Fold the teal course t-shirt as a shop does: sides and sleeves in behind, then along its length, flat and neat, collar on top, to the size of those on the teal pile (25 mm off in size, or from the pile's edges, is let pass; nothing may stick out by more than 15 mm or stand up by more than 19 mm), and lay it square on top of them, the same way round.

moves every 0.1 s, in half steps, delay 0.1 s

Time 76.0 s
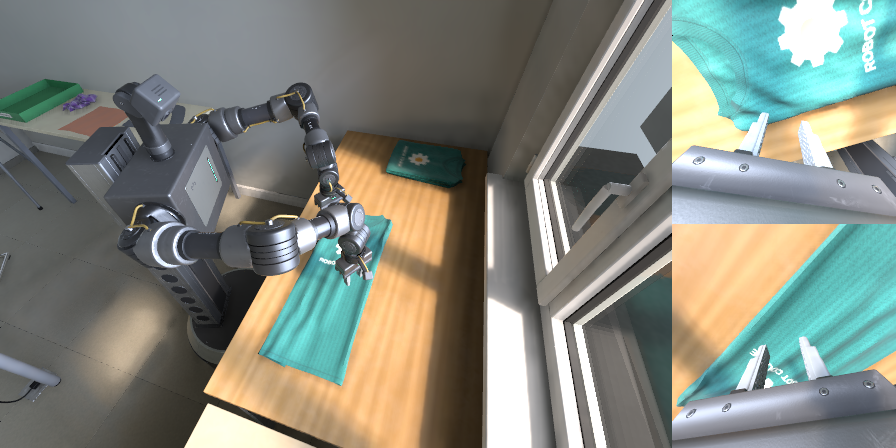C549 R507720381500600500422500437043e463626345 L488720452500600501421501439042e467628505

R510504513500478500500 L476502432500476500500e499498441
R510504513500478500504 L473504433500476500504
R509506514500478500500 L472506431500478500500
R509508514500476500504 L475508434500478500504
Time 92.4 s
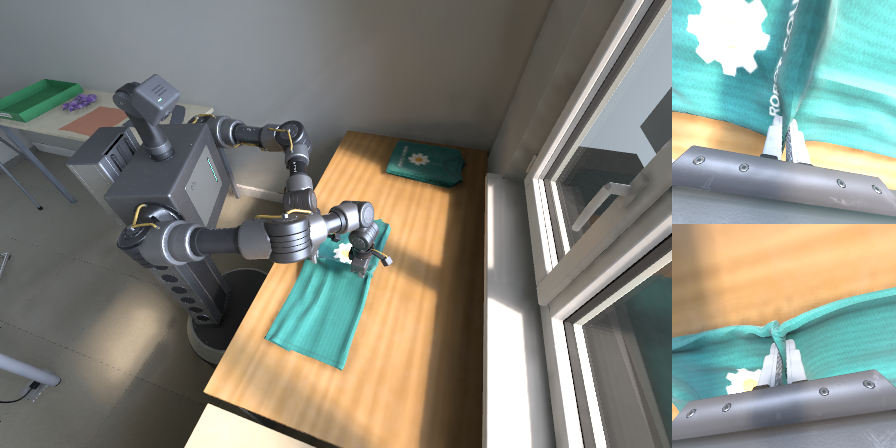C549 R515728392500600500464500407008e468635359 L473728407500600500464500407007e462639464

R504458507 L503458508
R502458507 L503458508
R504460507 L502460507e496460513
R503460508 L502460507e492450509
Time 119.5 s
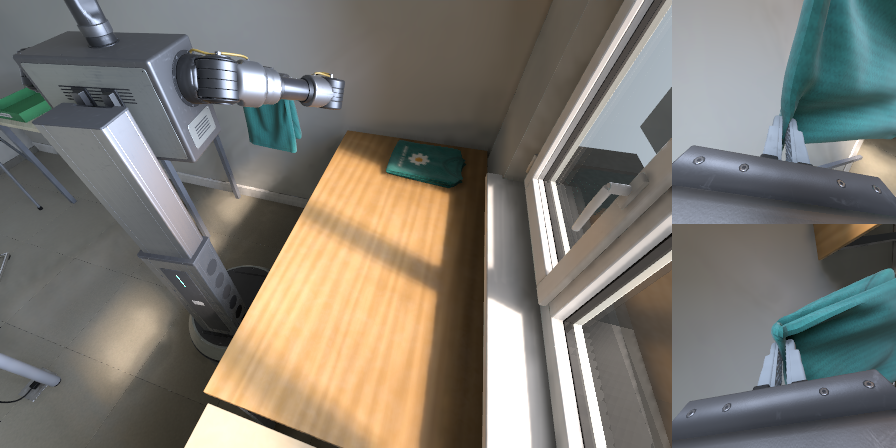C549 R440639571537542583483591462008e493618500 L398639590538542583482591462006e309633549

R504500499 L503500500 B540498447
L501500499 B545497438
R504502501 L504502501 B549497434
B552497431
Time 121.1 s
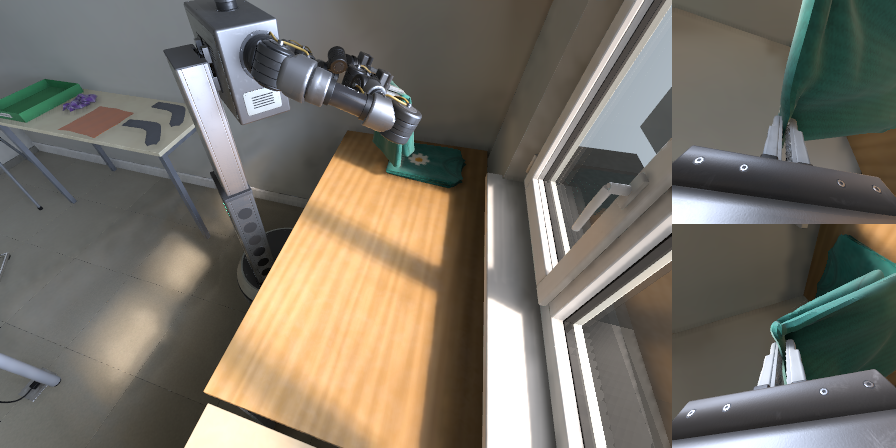C549 R564640535587542526460591488008e544618448 L552640579587542525459591488006e462633620

R496496499 L496496499 B550496435
B546497440
B541497446
B534498455
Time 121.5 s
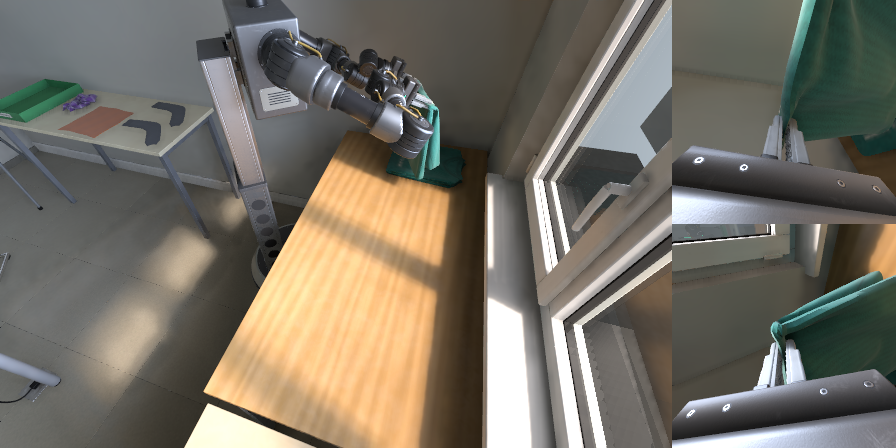C549 R585639512590542508458591496008e548618431 L581639558590542508458591496006e502633616

R496498501 L496498501 B529498462
B523498470
R494496503 B517499477
B511499487
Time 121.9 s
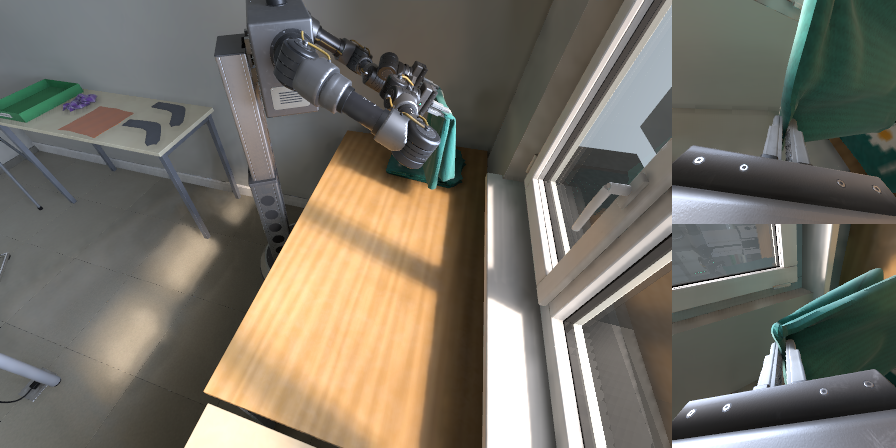C549 R596640497591542498458591501008e549618421 L597640543591542497458591501006e524633610

R497496503 L496496504 B505499493
hold
hold
R496498501
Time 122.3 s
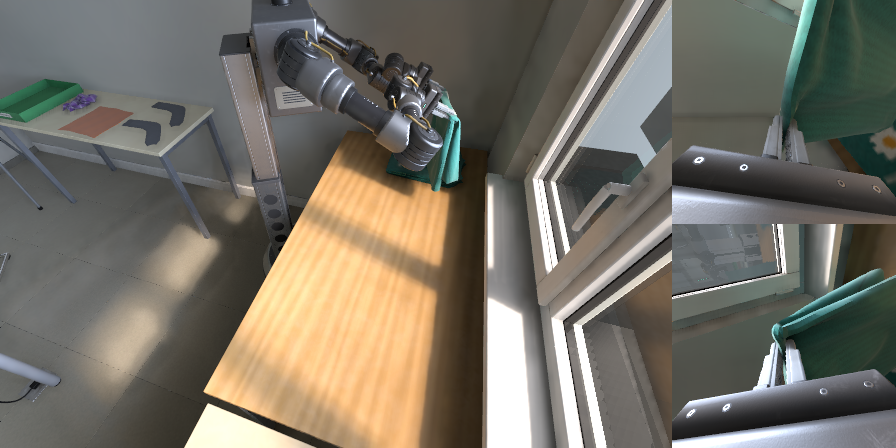C549 R598640495591542496458591502008e550618420 L601640541590542495458591502006e529633609

hold
hold
hold
hold
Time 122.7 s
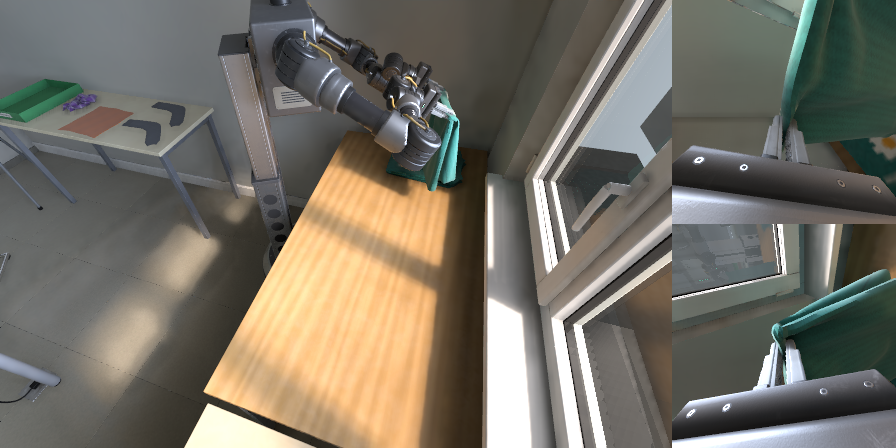C549 R597640495591542495458591502008e549618420 L600639540590542495458591502006e529633609

hold
B500500500
hold
hold
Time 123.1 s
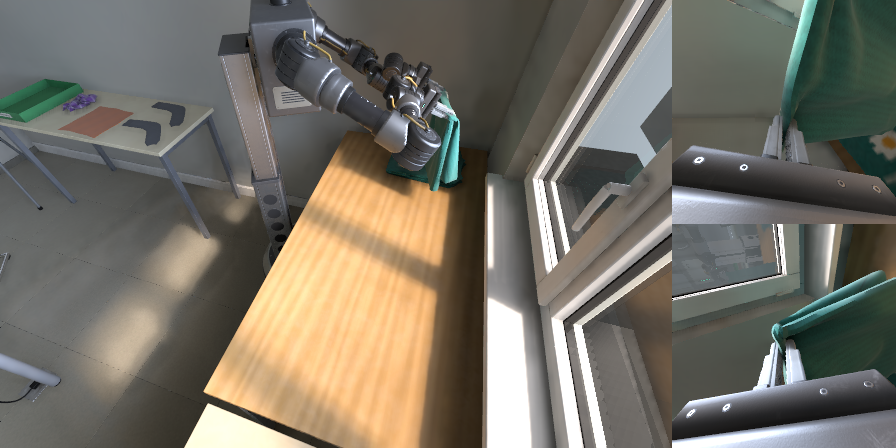C549 R597639495591542495458591502008e549618419 L600639540591542495458591502006e529633609

hold
hold
hold
hold
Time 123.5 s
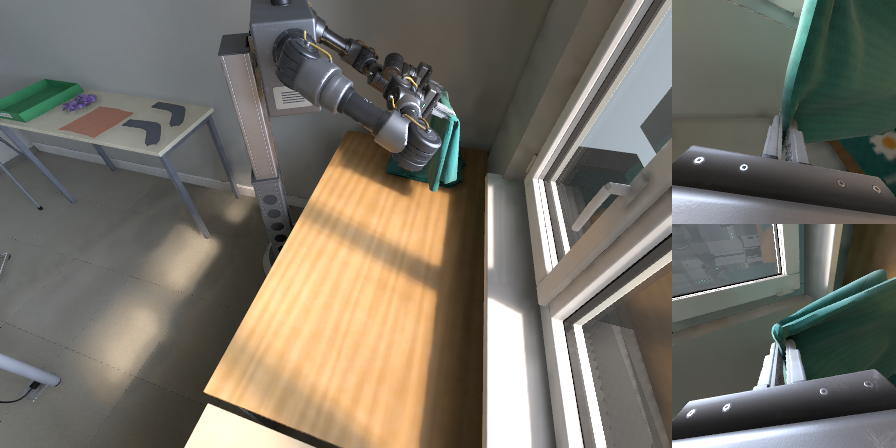C549 R597640495591542495458591502008e549618419 L600639540590542495458591502006e529633609

hold
hold
hold
hold
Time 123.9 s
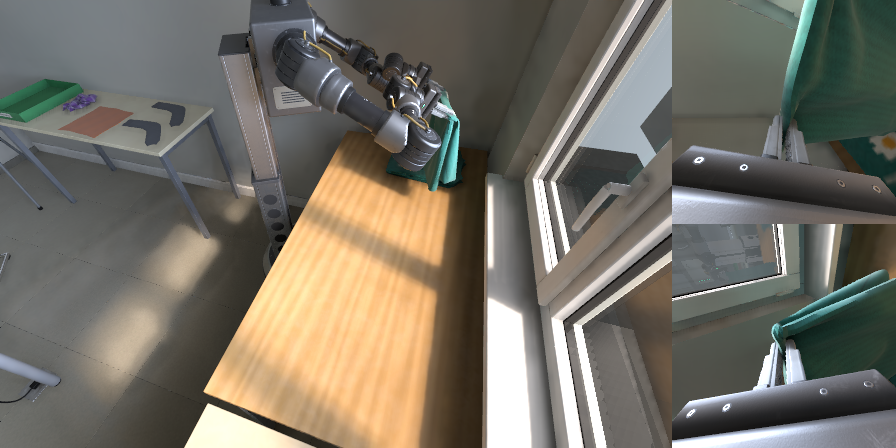C549 R597639495591542495458591502008e549618419 L600639540590542495458591502006e529633609

hold
hold
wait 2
R501500501 L503500503
R506500503 L507500504
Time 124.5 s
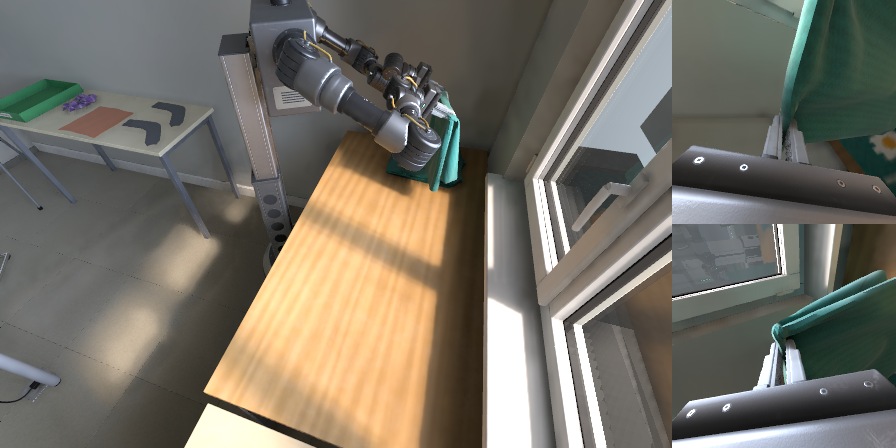C549 R597639495591542495458591502008e549618419 L600639540590542495458591502006e529633609

R509500506500502500500 L511500505500502500500
R511498508500504500500 L516498507500504497500
R517498511500504497500 L523500511500504497500
R523500514500506497500 L530500512500506497500
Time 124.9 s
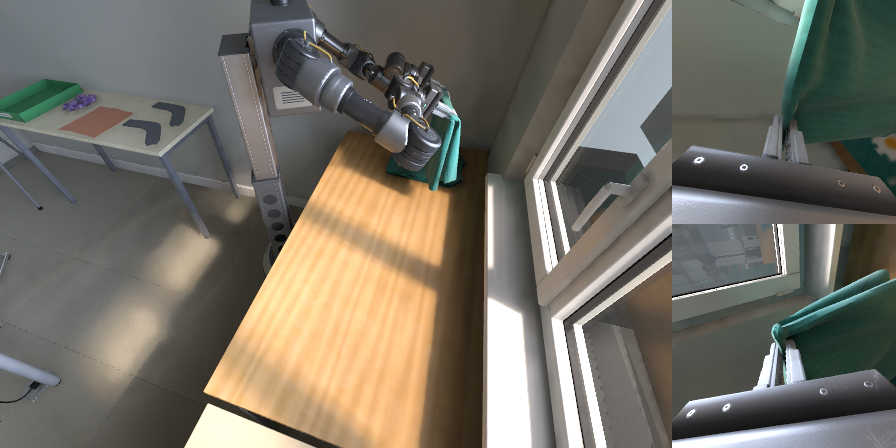C549 R599640496590542494458591503008e550619421 L602640541590542494458591503006e525639608

R526500517500506497500 L536500515500506497500
R529502517500506500500 L540500516500506497500
R534500519500506497500 L546500519500508497500e466538467
R537502522500508497500 L550502520500510497500e471532464
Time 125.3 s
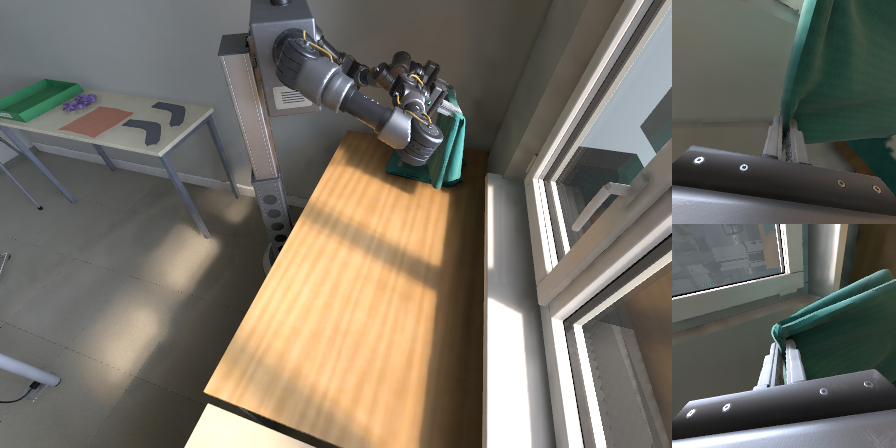C549 R604640499591541490459591504008e552619426 L610640544591541490459591505006e517649603

R539500523500508497500 L553502523500510497500
R540500525500510497500 L554500525500508497500
R541500526500510497500 L554500525499508496500
R539500526500508497500 L554500522499510496500
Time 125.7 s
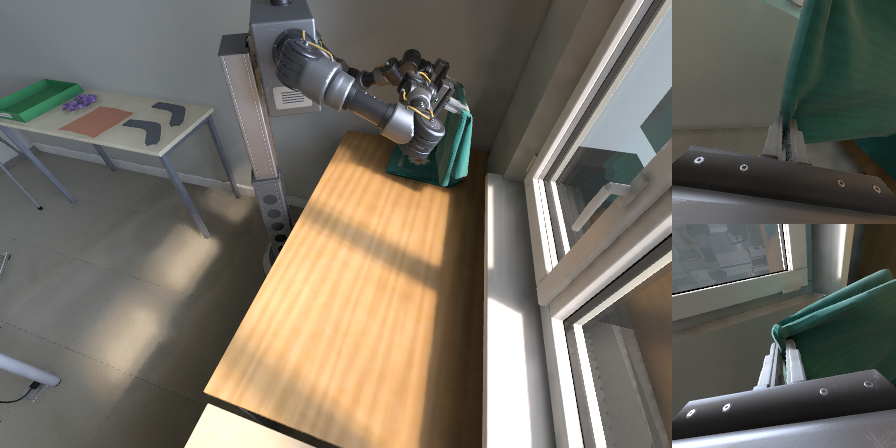C549 R613640503591539485462592507008e556619434 L620640548590540485461592507006e514653597

R540500525500508497500 L554500522500510497500
R540500525500508497500 L554498522500510497500
R540500525500508497500 L554500522500510497500
R540500525500508497500 L554498522499508496500
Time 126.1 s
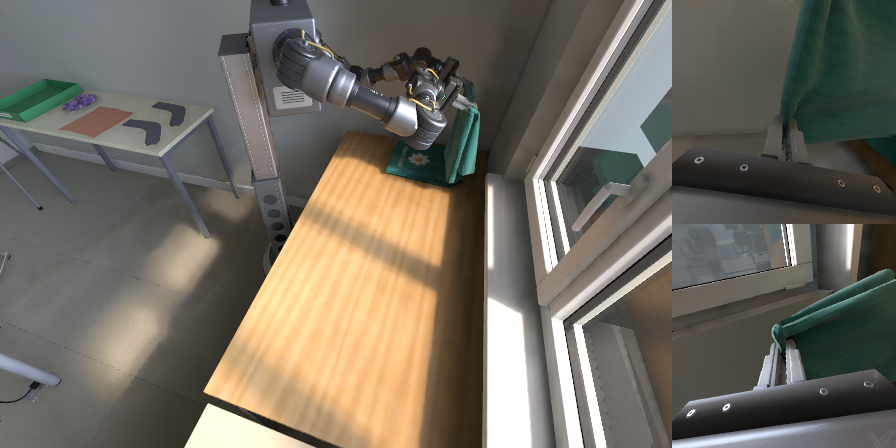C549 R621640508590537479464593509008e559618443 L632641553590538479463593509006e518650596

R539500526499508499500 L554500522499508499500
R537500525499508499500 L551500522499508499500
R534500522500508497500 L546498519500508497500
R531500519500508497500 L540500516500508497500
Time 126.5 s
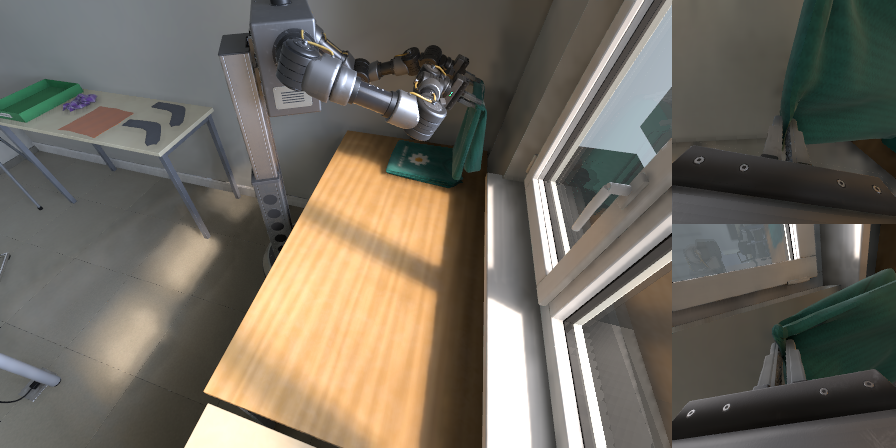C549 R629641514589536473465593510008e561616453 L643641557589536473465593510006e524643597

R527500518500506497500 L536498515500506497500
R523500517500504497500 L530498512499506499500
R519500512499504499500 L524498510
R513500510 L520498508501504499500
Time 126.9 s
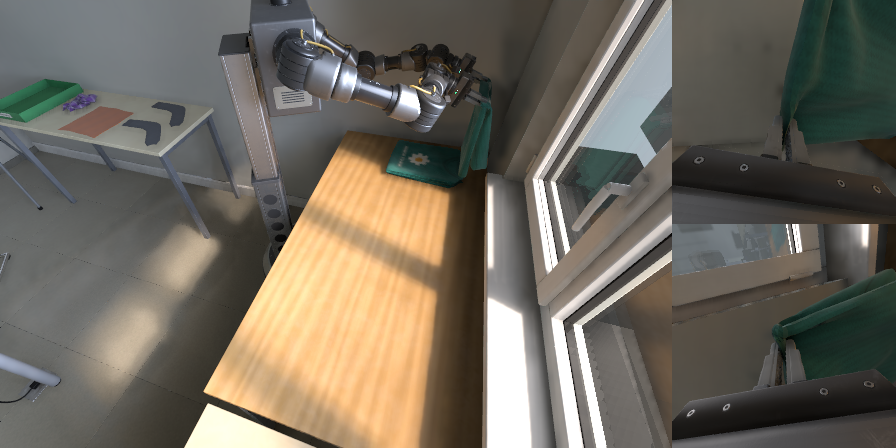C549 R636641518589534469468594512008e562615461 L651641560588535468467594511006e529636598

R510498507500502500500 L513500507501502499500
R507498504 L509498506
L504500501
hold
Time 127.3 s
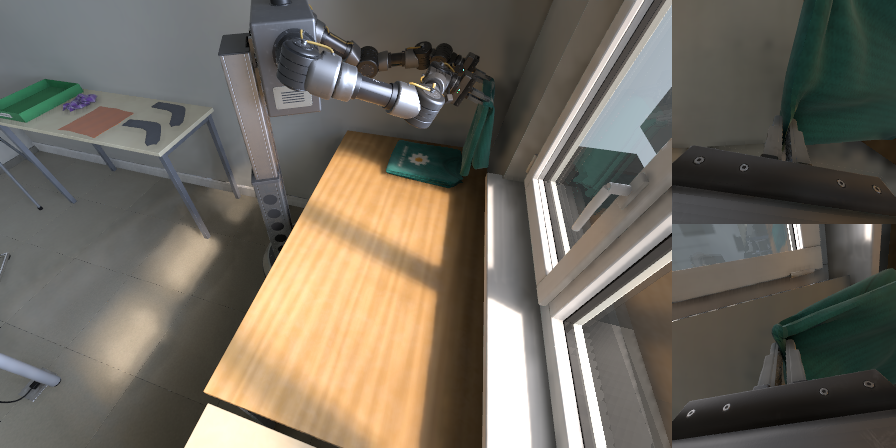C549 R638641519588534467468594512008e562614465 L654641562588535467468594512006e532632599

hold
hold
hold
hold
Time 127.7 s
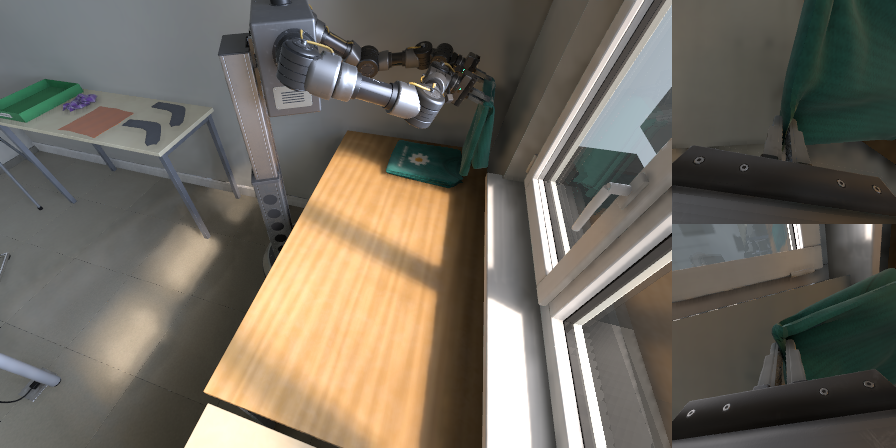C549 R638641519588534467468594512008e562614465 L654641562588535467468594512006e532632598

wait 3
R500502500 L499502501e499506496
R499514501e500514500 L499514501e499518496
R499530501e500532500 L499532499e499534496
R500544500e500542500 L499544499e499544499
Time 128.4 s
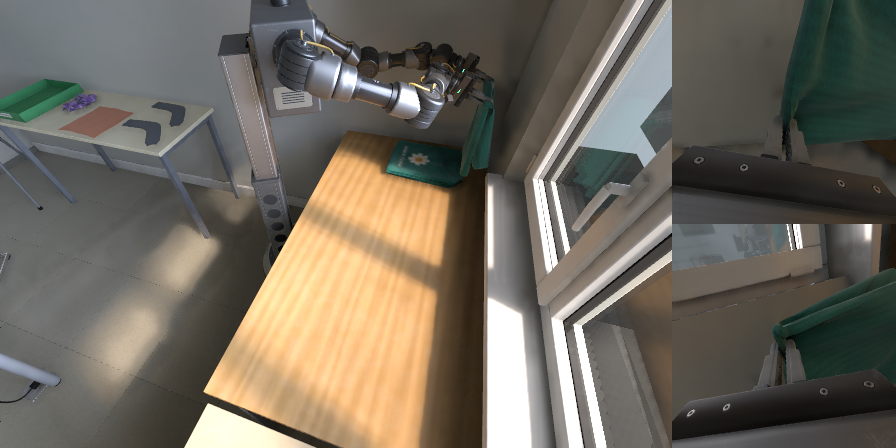C549 R638642519588534467468594512008e562615465 L654642562588534467468594512006e532633598

R500546500e500544500 L500546500e500544500
R500536500e500538500 L501534501e501538501
R497518500e500524500 L500520500e501524501
Le500508500
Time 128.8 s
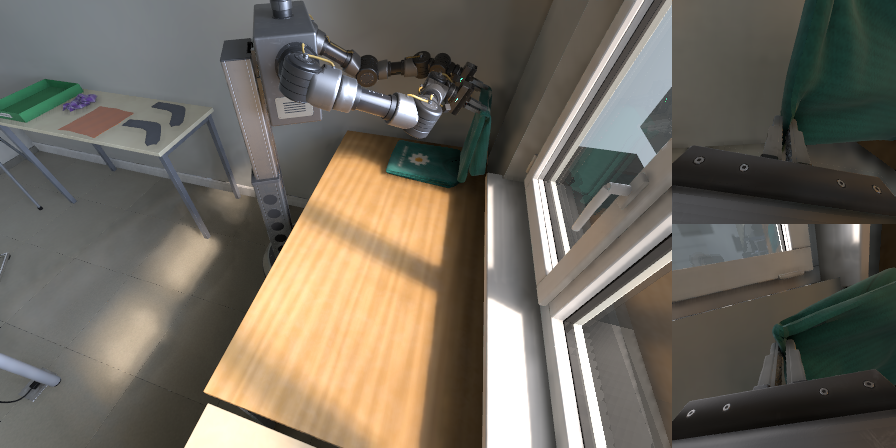C549 R638651519588535467468594512008e562624465 L654651562588535467467594512006e532642598

R499496499
hold
hold
L500500500
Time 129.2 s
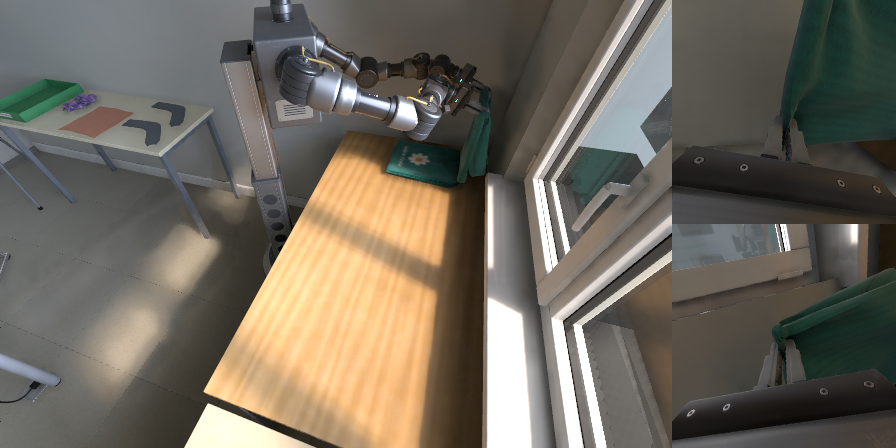C549 R638651519588534467468594512008e562625465 L654652562588535467468594512006e532643598

hold
R500500500
R504500499 L501500499
R508502497 L508502497
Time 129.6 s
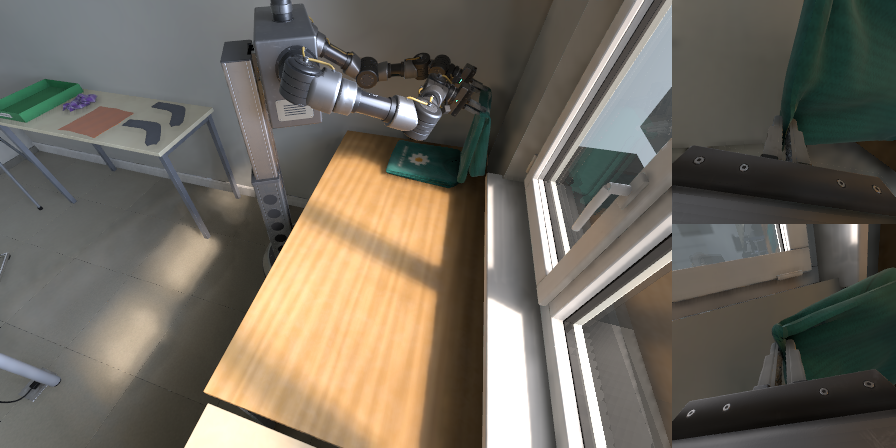C549 R638652519588534467468594512008e562625465 L654652562588535467468594512006e532643598

R515506496 L517506494
R518512495 L520510494
R513520496 L511520497
R504526499 L504526501
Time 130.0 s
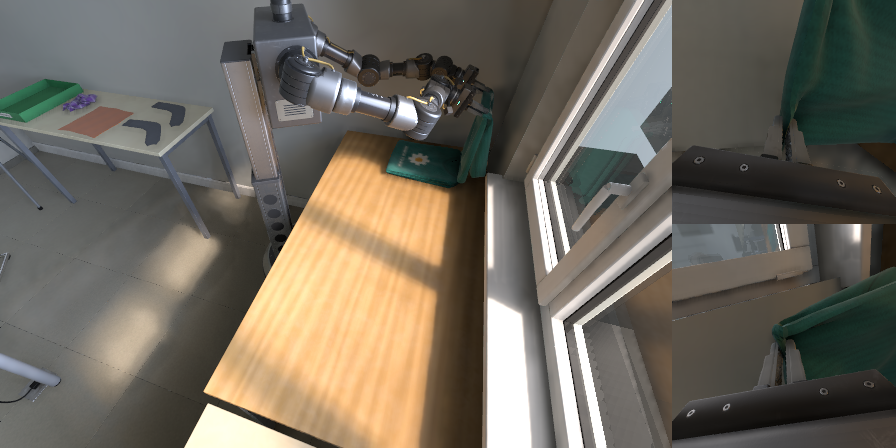C549 R641653518588534467468594512008e562625466 L657653561588535467468594512006e534639596

R496530501 L496530501
R489530506 L490528504
R482526507 L482526507
R475520509 L473520510
